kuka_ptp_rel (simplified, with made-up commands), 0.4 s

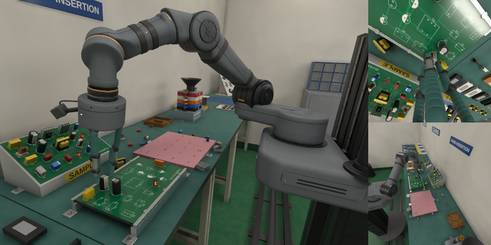R joints 22 -76 48 65 -30 75 138, 519 310 71, 14 -3 -99, -97 20 -14, 32. Torso joints 662. Base. Camera 152 669 353, 36 -89 -28, -92 -39 5

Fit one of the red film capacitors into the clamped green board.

PTP_REL {A1 4.39, A2 1.46, A3 -3.42, A4 2.12, A5 1.40, A6 1.25, A7 -1.52}
GRIP(35.0)
